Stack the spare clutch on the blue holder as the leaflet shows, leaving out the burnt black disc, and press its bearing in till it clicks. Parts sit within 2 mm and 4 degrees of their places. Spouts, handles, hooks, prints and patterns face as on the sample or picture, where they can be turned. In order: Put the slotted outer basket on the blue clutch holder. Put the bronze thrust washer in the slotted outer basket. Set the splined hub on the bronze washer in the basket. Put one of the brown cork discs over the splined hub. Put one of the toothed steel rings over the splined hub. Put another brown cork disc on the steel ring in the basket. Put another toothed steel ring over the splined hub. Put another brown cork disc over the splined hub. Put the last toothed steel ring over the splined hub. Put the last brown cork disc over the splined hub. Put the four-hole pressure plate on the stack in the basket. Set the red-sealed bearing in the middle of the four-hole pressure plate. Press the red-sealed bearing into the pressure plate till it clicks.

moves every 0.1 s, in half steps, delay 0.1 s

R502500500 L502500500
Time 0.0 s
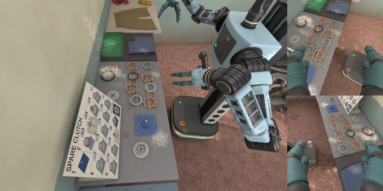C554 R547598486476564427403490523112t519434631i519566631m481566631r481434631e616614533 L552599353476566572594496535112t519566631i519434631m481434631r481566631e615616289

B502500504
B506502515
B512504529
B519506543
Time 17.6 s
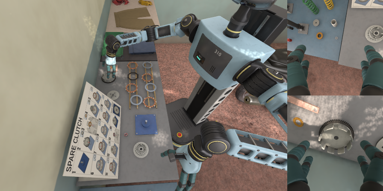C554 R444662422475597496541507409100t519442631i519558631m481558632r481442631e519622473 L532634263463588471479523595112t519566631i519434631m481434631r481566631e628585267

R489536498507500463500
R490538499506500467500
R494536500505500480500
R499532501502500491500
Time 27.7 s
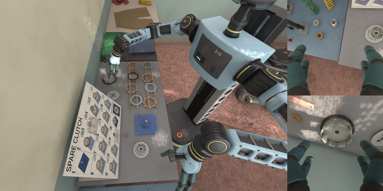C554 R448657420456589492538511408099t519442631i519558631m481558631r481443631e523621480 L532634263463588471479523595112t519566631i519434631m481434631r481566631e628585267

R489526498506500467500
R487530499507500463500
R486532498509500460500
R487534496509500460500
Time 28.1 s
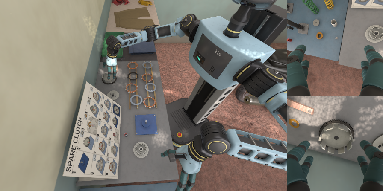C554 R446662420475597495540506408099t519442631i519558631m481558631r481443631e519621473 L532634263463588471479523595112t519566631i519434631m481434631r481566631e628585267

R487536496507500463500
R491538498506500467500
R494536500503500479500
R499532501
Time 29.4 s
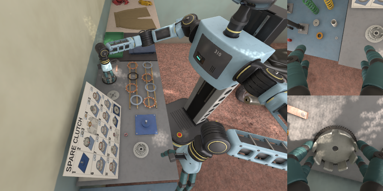C554 R444673419500600500541500409082t519451631i519549631m481550631r481448631e511620456 L532634263463588471479523595112t519566631i519434631m481434631r481566631e628585267

Rt500505501i500494501m500493501r500506501
Rt500513501i500479500m500480501r500519501
Rt500522499i500467497m500468497r500531498
Ri500468496m500467496
Rt499519499i500471497m500470497r500528498
Rt499516499i500475498m500475498r500523499
Rt499514500i500479499m500479499r500519500
Rt499512500i500482500m500481500r500517500
Rt499511500i500484500m500483500r500515500
R503496500t499513500i500481500m500480500r500518500
R506482497t500521498i500468496m500468496r500530497
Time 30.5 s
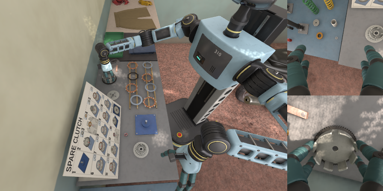C554 R444673419500600500540500409078t519453631i519548632m481548631r481453632e511620456 L532634263463588471479523595112t519566631i519434631m481434631r481566631e628585267

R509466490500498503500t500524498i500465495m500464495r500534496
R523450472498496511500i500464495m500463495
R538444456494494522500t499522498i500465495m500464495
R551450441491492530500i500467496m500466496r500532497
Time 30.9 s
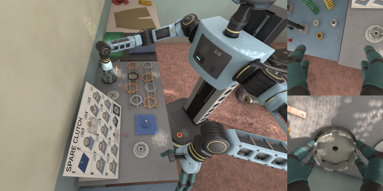C554 R446668416496600499542501409075t520455631i519546632m481548631r481453632e512620458 L532634263463588471479523595112t519566631i519434631m481434631r481566631e628585267

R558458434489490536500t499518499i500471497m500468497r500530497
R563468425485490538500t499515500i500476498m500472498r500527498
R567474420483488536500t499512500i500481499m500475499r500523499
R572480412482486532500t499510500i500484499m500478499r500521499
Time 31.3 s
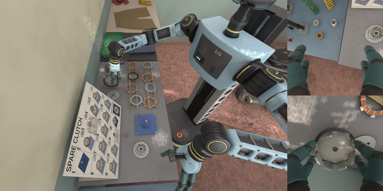C554 R455661403474596492546505412071t520457631i519544632m481549631r481451632e516623466 L532634263463588471479523595112t519566631i519434631m481434631r481566631e628585267

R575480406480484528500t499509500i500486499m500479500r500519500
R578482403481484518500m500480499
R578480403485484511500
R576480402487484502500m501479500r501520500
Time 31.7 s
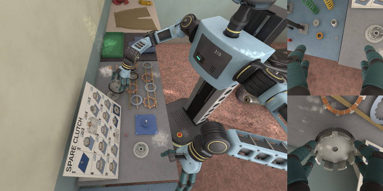C554 R468658386460589479554504416072t520456631i519544632m481549631r481451631e520628466 L532634263463588471479523595112t519566631i519434631m481434631r481566631e628585267

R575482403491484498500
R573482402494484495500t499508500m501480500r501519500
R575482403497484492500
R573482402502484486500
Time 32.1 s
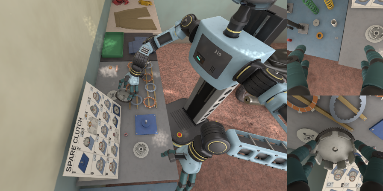C554 R482655368464589471561499421072t520456631i519544632m481549631r481451631e519631455 L532634263463588471479523595112t519566631i519434631m481434631r481566631e628585267

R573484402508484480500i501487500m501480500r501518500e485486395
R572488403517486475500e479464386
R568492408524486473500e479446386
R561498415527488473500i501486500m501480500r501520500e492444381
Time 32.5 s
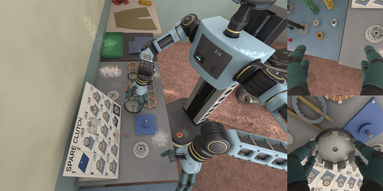C554 R495653349479594475568496427072t520456631i519544632m481549631r481451631e516630437 L532634263463588471479523595112t519566631i519434631m481434631r481566631e628585267

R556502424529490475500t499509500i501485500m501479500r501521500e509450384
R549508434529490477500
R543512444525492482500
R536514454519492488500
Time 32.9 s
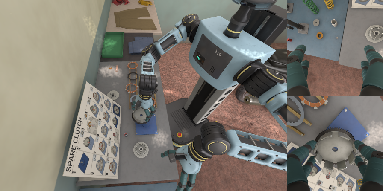C554 R505655336495600493572499431072t520456631i519544632m481549631r481451631e516620415 L532634263463588471479523595112t519566631i519434631m481434631r481566631e628585267

R529514465511494494500t499510500i501484499m501478500r501521500
R519510479
hold
hold
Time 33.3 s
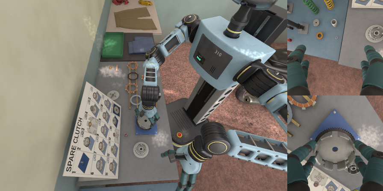C554 R510658329500600500575500433072t519456631i519544632m481549631r481451631e521616404 L532634263463588471479523595112t519566631i519434631m481434631r481566631e628585267

Ri501485499m501478500r501520500
hold
R502496504
R505496507497500500500
R506498511496500502500
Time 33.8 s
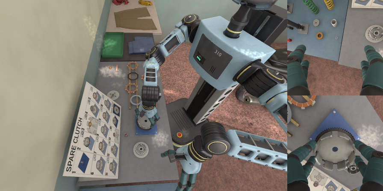C554 R510658329500600500574500433072t519456631i519544632m481549631r481451631e521616404 L532634263463588471479523595112t519566631i519434631m481434631r481566631e628585267

R506500514494500503500t499509500i501485499m501479500r501520500
R506504511i501485499m501479500r501520500
R505506507i501485499m501479500r501520500
R503508503i501485499m501479500r501519500
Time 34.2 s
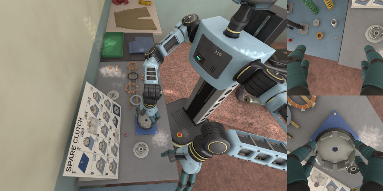C554 R511659331498600497574500433072t519456631i519544632m481549631r481451631e520619407 L532634263463588471479523595112t519566631i519434631m481434631r481566631e628585267

R503510503i501486500m501479500r501519500
R502510504i501486500m501479500r501519500
R502510504i501486500m501479500r501519500
R500510503i501485499m501477499r501521499
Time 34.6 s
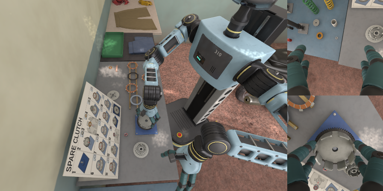C554 R511661331498600497574500433072t519456631i519544632m481549631r481451631e521620407 L532634263463588471479523595112t519566631i519434631m481434631r481566631e628585267

R501510501t499510500i501484499m501477499r501522499
R501508501i501484499m501478499r501521499
R501508501499500501500i501485499m501478500r501520500
R500510503i501485499m501479500r501520500
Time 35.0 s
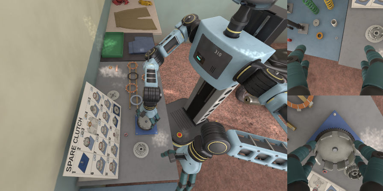C554 R511664331498600498574500433072t519456631i519544632m481549631r481451631e521620408 L532634263463588471479523595112t519566631i519434631m481434631r481566631e628585267

R500510503t499509500i501486499m501479500r501519500
R501510501i501486500m501480500r501519500
R501510501i502487500m502480500r502518500
R501508501i502487500m502480500r502518500
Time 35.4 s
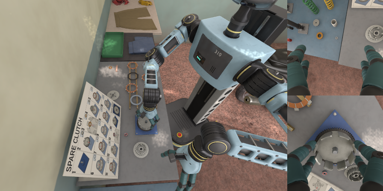C554 R511666331498600497574500433072t519456631i519544632m481549631r481451631e521621408 L532634263463588471479523595112t519566631i519434631m481434631r481566631e628585267

Ri502486499m502479500r502520500
Ri502485499m502478500r502521500
Ri502485499m502478499r502521500
Ri502486500m502479500r502519500
Ri502486500m502479500r502519500
R501500501t499505500i501492500m501489500r501511500
Rt500501500i500499500m500499500r500501500
Rt500498500i500502500m500502500r500498500
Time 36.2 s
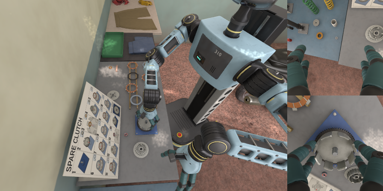C554 R511667331498600497574500433074t519455631i519545632m481550631r481449631e522622408 L532634263463588471479523595112t519566631i519434631m481434631r481566631e628585267

Rt500496500i500504500m500504500r500496500
R500498503t500489500i500510500m500509500r500491500
Rt499487500i500512500m500509500r500490500
Rt499492500i500508499m500504500r500496500
Rt499498500r500501500
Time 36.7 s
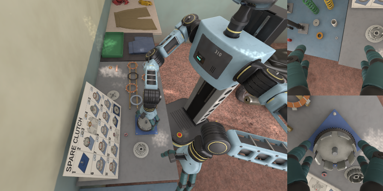C554 R511667331498600497574500433096t519443631i519555632m481558631r481440631e522622408 L532634263463588471479523595112t519566631i519434631m481434631r481566631e628585267

Rr500503500
Rm500499500
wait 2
R501494501
R501482501
R501466501
R500452503
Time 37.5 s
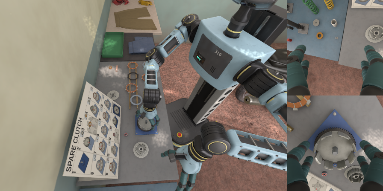C554 R511666331498600497574500433098t518442631i519557631m481557631r481443631e521621408 L532634263463588471479523595112t519566631i519434631m481434631r481566631e628585267

R500446503
R500448503
R503460503
hold
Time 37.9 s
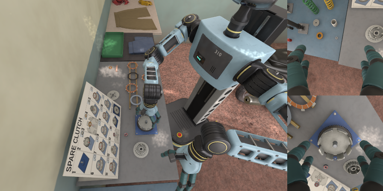C554 R511658331498600497574500433098t518442631i519557631m481557631r481443631e520618407 L532634263463588471479523595112t519566631i519434631m481434631r481566631e628585267

hold
R500498503
hold
hold
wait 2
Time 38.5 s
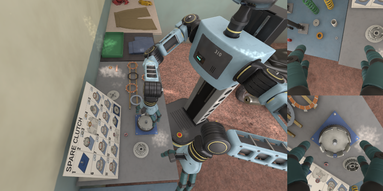C554 R511655331498600497574500433099t518442631i519557631m481557631r481443631e520617407 L532634263463588471479523595112t519566631i519434631m481434631r481566631e628585267

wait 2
Ri500501500
Rt500498500i500503500m500502500r500498500
Rt500495500i500506500m500505500r500495500
R500498503t500493500i500507500m500508500r500492500
Rt500494500i500506500
Rm500504500r500496500
hold
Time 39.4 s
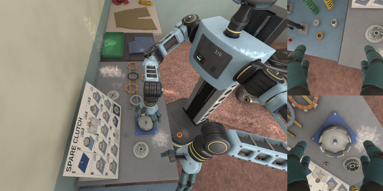C554 R511655331498600497574500433112t518434631i519566631m481566631r481434631e520617407 L532634263463588471479523595112t519566631i519434631m481434631r481566631e628585267

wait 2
R492498520496504504500t500511500i500489500m500489500r500511500
R482498540492506509500t500512500i500487500m500488500r500512500
R472498561482510514500t500511500i500488500m500489500r500511500
R467498572475512518500t500511500i500489500m500490500r500510500
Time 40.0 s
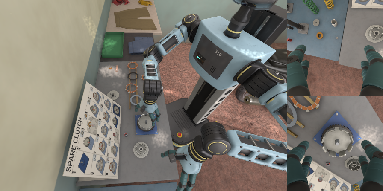C554 R509655334495600495573500432099t518443631i519558631m481558632r481442632e518619411 L532634263463588471479523595112t519566631i519434631m481434631r481566631e628585267

R463498582470514521500t500511498i500488498m500489500r500511500
R460498588470516524500t500511493i500489493m500490497r500511496
R456498598471518523500t500514485i500487486m500490490r500510490
R451500607475518521500t500515483i500484483m500486484r500515483
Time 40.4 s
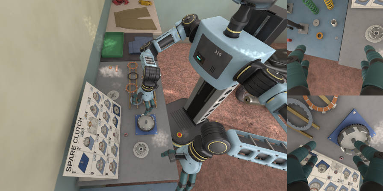C554 R502654347481596479567497426071t518457629i519544629m481546631r481454631e514625432 L532634263463588471479523595112t519566631i519434631m481434631r481566631e628585267

R447500611481518518500t500512487i500487486m500485484r500514484
R446500613488520513500i500491490m500488487r500512487
R446500610495522509500t500503497i500497496m500492492r500505495e516480610
R446502610500522506500i500498498m500497497r500503497
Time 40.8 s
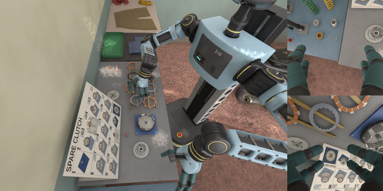C554 R492654367467589469559494419038t518473612i519528612m481529614r481471614e516627457 L532634263463588471479523595112t519566631i519434631m481434631r481566631e628585267

R444504609504522504500m500501500r500501500
R444504612507522504500t500503498i500494497m500496498r500506497
R443506610507522504500t500500499i500499499m500499498r500501498
R444508612507522504500t500503498i500495497m500494497r500505497
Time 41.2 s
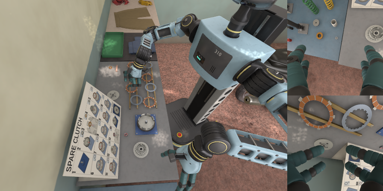C554 R482655387460588475547496412034t519475610i519525610m481526611r481475611e519622474 L532634263463588471479523595112t519566631i519434631m481434631r481566631e628585267

R444510609506522503500t500499501i500502501m500501500r500498500
R444514609506522503500t500499501
R446518607507522501500
R446522607508522500500
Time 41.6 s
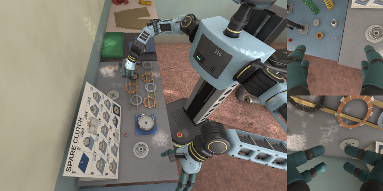C554 R471657407456588484535500406032t519475610i519524609m481524610r481476609e525615486 L532634263463588471479523595112t519566631i519434631m481434631r481566631e628585267

R446526607510524498500i500501500
R446528607511524497500
R447532606508522497500
R450534603506520497500
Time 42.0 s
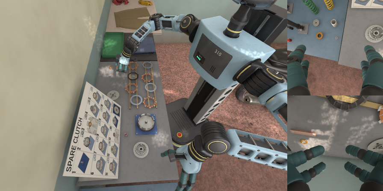C554 R461661427456590495521505402034t519475610i519525610m481525610r481474610e529609492 L532633263463588471479523595112t519566631i519434631m481434631r481566631e628585267

R455534594503518500500
R460532583500516503500
R469530567499512504500
R475524551499510504500
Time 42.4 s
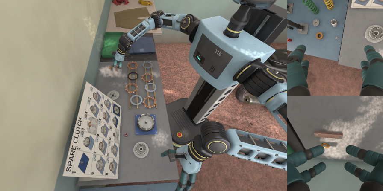C554 R452668444457590502510507401035t519475610i519526610m481525610r481474610e531606495 L532633263463588471479523595112t519566631i519434631m481434631r481566631e628585267

R487514529
hold
R500500503
hold
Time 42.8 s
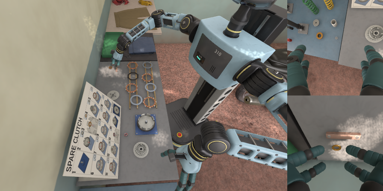C554 R449671451455589503506506400035t519475610i519526610m481525610r481474610e532606496 L532633263463588471479523595112t519566631i519434631m481434631r481566631e628585267

hold
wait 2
R503498500e497494500
R503498497
hold
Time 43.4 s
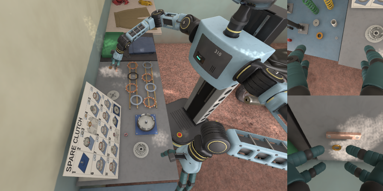C554 R449671451455589503506506400035t519475610i519526610m481525610r481474610e532606496 L532634263463588471479523595112t519566631i519434631m481434631r481566631e628585267

hold
hold
R494504500501496493500
R487508499501490484500
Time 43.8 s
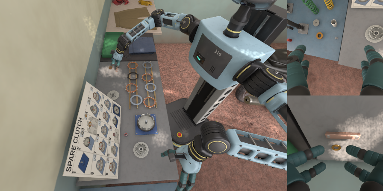C554 R449671450455589503506506400035t519475610i519526610m481525610r481474610e531605496 L532633263463588471479523595112t519566631i519434631m481434631r481566631e628585267

R477512498500486476500
R471516496499482472500
R470518494500480467500
R471518493501480469500
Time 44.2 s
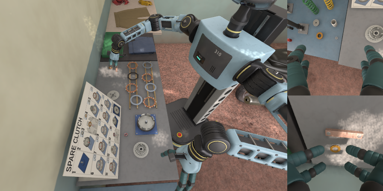C554 R445674450469595499516505401035t519475610i519526610m481525610r481474610e527610491 L532633263463588471479523595112t519566631i519434631m481434631r481566631e628585267

R471518493503480467500
R471518493504480469500
R473518494504482471500
R478520494506484476500
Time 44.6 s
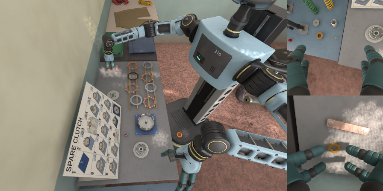C554 R439678449490600498529501404035t519475610i519526610m481525610r481474610e518615477 L532633263463588471479523595112t519566631i519434631m481434631r481566631e628585267

R487522496506490484500
R496524499504494493500
R499516501
R501508501
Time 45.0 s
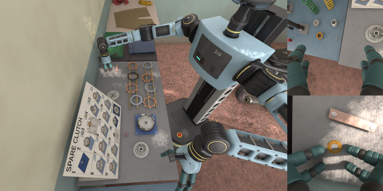C554 R437682448500600500535500406034t519475610i519526610m481525610r481475610e511615464 L532634263463588471479523595112t519566631i519434631m481434631r481566631e628585267

hold
hold
Rt500504499i500496499m500496499r500504499
hold
Rt500505500i500495500m500495500r500505500
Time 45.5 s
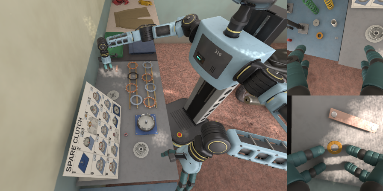C554 R437682448500600500535500406033t519476609i519525610m481525610r481475609e511615463 L532634263463588471479523595112t519566631i519434631m481434631r481566631e628585267

Rt500505500i500495500m500495500r500505500
Rt500505500i500495500m500495500r500505500
Rt500505500i500495500m500495500r500505500
Rt500505500i500495500m500495500r500505500
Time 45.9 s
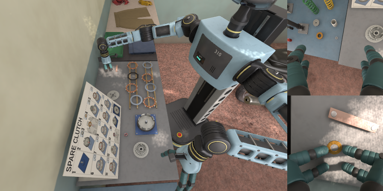C554 R437682448500600500535500406020t519482609i519519609m481519609r481481609e511615463 L532634263463588471479523595112t519566631i519434631m481434631r481566631e628585267

Rt500503500i500495500m500495500r500504500
Rt500499500i500500501m500495500r500505500
Rm500495500r500504500
Rm500495501r500504501
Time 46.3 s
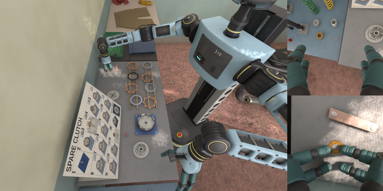C554 R437682448500600500535500406015t519485609i519516609m481513609r481487609e511615463 L532633263463588471479523595112t519566631i519434631m481434631r481566631e628585267

Ri500501500m500495500r500504500
Rm500495500r500505500
Rm500495500r500505500
Rm500499500r500501500
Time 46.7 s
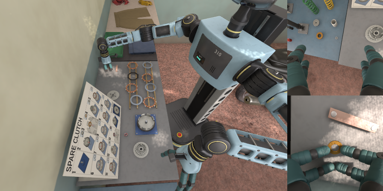C554 R437683448500600500535500406016t519484608i519516609m481507609r481491609e511615463 L532634263463588471479523595112t519566631i519434631m481434631r481566631e628585267

Rt500502500i500497499m500498498r500502498
Rt500503499i500495498m500497497r500503497
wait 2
R506484497
R509468487500498503500
R520454469499494513500
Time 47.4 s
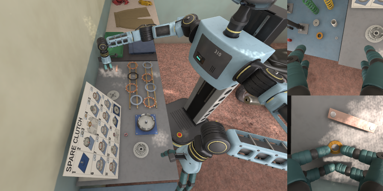C554 R437681448500600500535500406015t519485609i519516609m481506608r481493608e511615464 L532634263463588471479523595112t519566631i519434631m481434631r481566631e628585267

R532452453500490524500
R542458439499488534500
R549464431498486538500
R553470421495484538500
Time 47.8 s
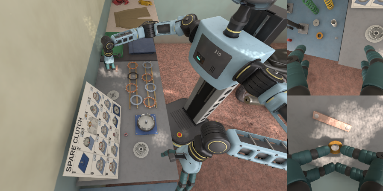C554 R442673439484599500541507409015t519485609i519516609m481506608r481493608e517615475 L532633263463588471479523595112t519566631i519434631m481434631r481566631e628585267

R557474414493482537500
R562478405492480536500
R565478399491478530500
R567480394491476522500
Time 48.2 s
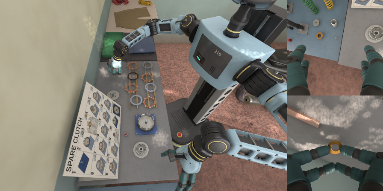C554 R452669423462592494548515414015t519485609i519516609m481506608r481493608e522615484 L532633263463588471479523595112t519566631i519434631m481434631r481566631e628585267

R566482392492476515500
R564484394493476507500
R563482392493476502500
R563482392496478499500
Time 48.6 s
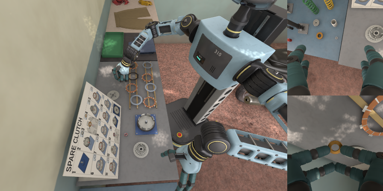C554 R463665403455588484559516421015t519485609i519516609m481506608r481493608e522618481 L532634263463588471479523595112t519566631i519434631m481434631r481566631e628585267

R564484394496476496500
R564484394494476497500
R564486394494476497500e480520433
R564486394496476499500
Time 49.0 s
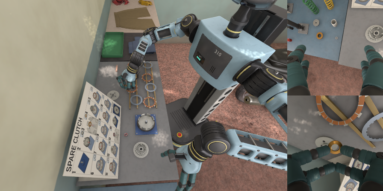C554 R475663383460588476570513430015t519485609i519516609m481506608r481493608e519624471 L532634263463588471479523595112t519566631i519434631m481434631r481566631e628585267

R562488394497476497500
R562488394500476494500
R563490392500476492500
R564492394505476488500
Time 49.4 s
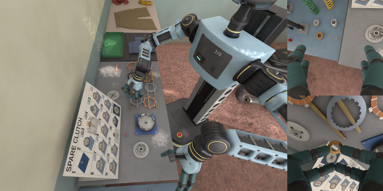C554 R486661363466589470580510441015t519485609i519516609m481506608r481493608e515627456 L532634263463588471479523595112t519566631i519434631m481434631r481566631e628585267

R563496392509478484500
R563500392516478479500
R562506394520478478500
R558512404520478481500
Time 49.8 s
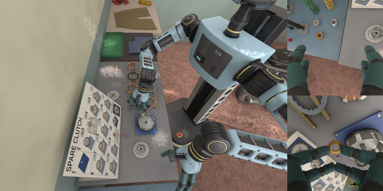C554 R498661343480594473588505453015t519485609i519516609m481506608r481493608e514627435 L532634263463588471479523595112t519566631i519434631m481434631r481566631e628585267

R550516416518480484500
R541518434512484490500
R530518452507490493500
R516512474503494497500
